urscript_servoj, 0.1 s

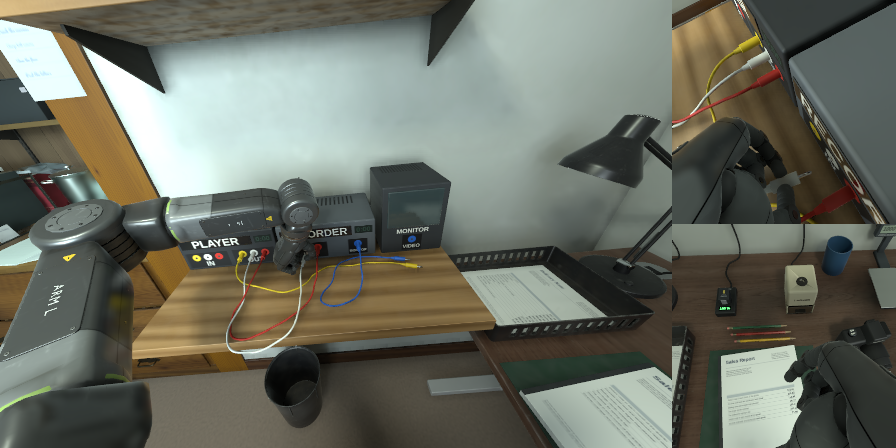R joints 137 64 -97 120 -90 101 -34, 459 -279 162, 38 42 -82, 18 -91 -38, 50, tips 15 2 125, 15 91 125, 7 43 74, -10 40 66, -21 39 60. L joints 134 64 -121 109 -95 97 -11, 486 392 32, 44 -15 -88, 46 -81 37, 0, tips 18 -36 106, 18 -57 108, 7 -45 62, -10 -43 56, -22 -42 51. Torso joints 181. Base. Head 33 22. Camera 157 50 408, 71 50 -50, 53 -84 -9
servoj([2.3997, 1.1088, -1.6897, 2.0988, -1.5622, 1.7660, -0.6021]) # right
rq_move(123) # right
set_thumb([0.015, 0.002, 0.125]) # right
set_index([0.015, 0.091, 0.125]) # right
set_middle([0.007, 0.043, 0.074]) # right
set_ring([-0.010, 0.040, 0.066]) # right
set_little([-0.021, 0.039, 0.060]) # right
servoj([2.3400, 1.1221, -2.1034, 1.9075, -1.6641, 1.6928, -0.1950]) # left
rq_move(254) # left
set_thumb([0.018, -0.036, 0.106]) # left
set_index([0.018, -0.057, 0.108]) # left
set_middle([0.007, -0.045, 0.062]) # left
set_ring([-0.010, -0.043, 0.056]) # left
set_little([-0.022, -0.042, 0.051]) # left
set_torso([0.181])
set_base([0.000, 0.000, 0.0000])
set_head([0.5690, 0.3831])

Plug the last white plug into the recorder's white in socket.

set_thumb([0.015, 0.003, 0.125]) # right
servoj([2.3180, 1.0838, -2.1002, 1.8461, -1.6516, 1.7002, -0.1271]) # left
rq_move(255) # left
set_thumb([0.018, -0.043, 0.102]) # left
set_index([0.020, -0.050, 0.104]) # left
set_ring([-0.010, -0.043, 0.055]) # left
set_little([-0.021, -0.042, 0.051]) # left
